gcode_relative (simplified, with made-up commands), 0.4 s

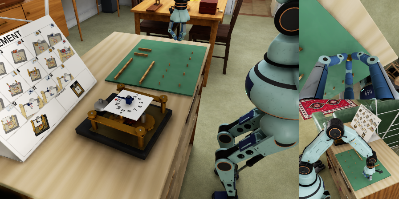R 420 -184 56, 0 -1 -100, -97 -24 0, 12, tips 0 -13 145, 13 8 146, -12 6 145. Base. Camera 219 912 500, 25 -75 -61, -95 -31 -1

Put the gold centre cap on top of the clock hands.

G91 G1 X3.8 Y112.3 Z20.8 A0.4 B0.1 C10.6 S0.0
M100 (thumb) 0.0 1.2 -0.5
